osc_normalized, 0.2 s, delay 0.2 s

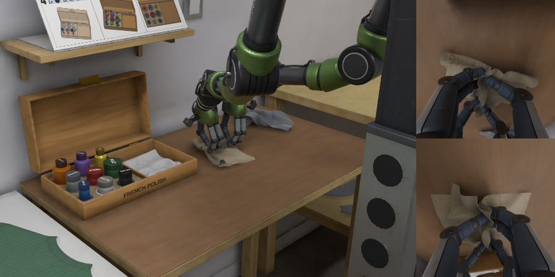R 564 -109 858, -4 14 -99, -100 2 4, 0, tips 0 -5 142, 12 7 145, -12 7 145. L 572 -32 857, -5 -15 -99, 100 -3 -4, 0, tips 0 5 140, 12 -9 144, -12 -10 145. Base. Camera -586 964 1527, 70 -60 -39, -64 -76 1

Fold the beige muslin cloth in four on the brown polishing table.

[-0.034, 0.000, 0.082, 0.004, -0.021, 0.013, 1.00, 0.000, 0.000, 0.000, 0.000, 0.000, 0.000, 0.000, 0.000, 0.000, -0.041, 0.010, 0.085, -0.002, -0.011, 0.019, 0.99, 0.000, -0.007, -0.003, 0.000, 0.000, 0.000, 0.000, 0.000, 0.000, 0.000, 0.000, 0.000]
